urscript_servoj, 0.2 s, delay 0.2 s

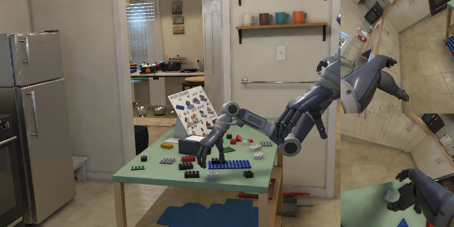R joints 24 37 -20 85 31 -86 -25, 574 -217 872, -1 0 -100, 89 47 -1, 78, tips 15 0 124, 24 93 125, 6 93 125, -10 40 66, -21 39 60. L joints 84 89 -48 105 87 -96 19, 413 378 1136, 0 0 -100, -100 0 0, 96, tips 15 12 123, 21 -106 124, 4 -106 125, -13 -107 122, -28 -104 102. Torso joints 549. Base. Camera 777 1395 1426, -2 -98 -20, -100 3 -5
servoj([0.4251, 0.6430, -0.3517, 1.4785, 0.5380, -1.5064, -0.4340]) # right
rq_move(48) # right
set_thumb([0.015, 0.000, 0.124]) # right
set_index([0.024, 0.093, 0.125]) # right
set_middle([0.006, 0.093, 0.125]) # right
set_ring([-0.010, 0.040, 0.066]) # right
set_little([-0.021, 0.039, 0.060]) # right
servoj([1.4608, 1.5572, -0.8340, 1.8341, 1.5218, -1.6811, 0.3376]) # left
rq_move(0) # left
set_thumb([0.015, 0.012, 0.123]) # left
set_index([0.021, -0.106, 0.124]) # left
set_middle([0.004, -0.106, 0.125]) # left
set_ring([-0.013, -0.107, 0.122]) # left
set_little([-0.028, -0.104, 0.102]) # left
set_torso([0.549])
set_base([0.000, 0.000, 0.0000])

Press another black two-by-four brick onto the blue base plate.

servoj([0.3223, 0.7365, -0.3209, 1.2598, 0.2464, -1.3111, -0.0146]) # right
set_ring([-0.010, 0.041, 0.065]) # right
set_base([0.000, 0.000, 0.0001])
